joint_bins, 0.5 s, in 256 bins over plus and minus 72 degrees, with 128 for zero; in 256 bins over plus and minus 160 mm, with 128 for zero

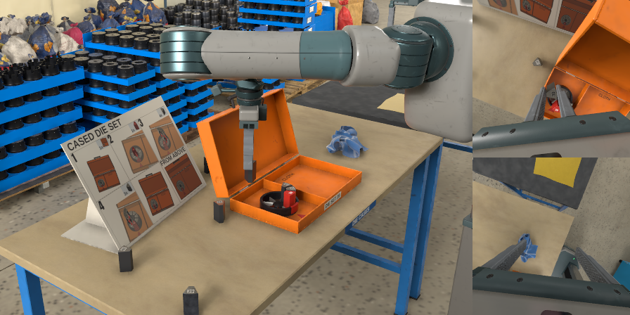R joints 113 79 -97 112 -80 102 -76, 470 -499 1159, 0 0 -100, -94 -35 0, 128. L joints 97 56 -114 129 -99 73 -62, 462 281 957, 0 1 -100, 70 -72 0, 27. Torso joints 787. Base. Camera -526 1278 1589, 66 -63 -40, -69 -72 0

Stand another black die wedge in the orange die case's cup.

128 128 128 128 128 128 128 255 120 111 129 128 122 127 156 0 128 128 128 128
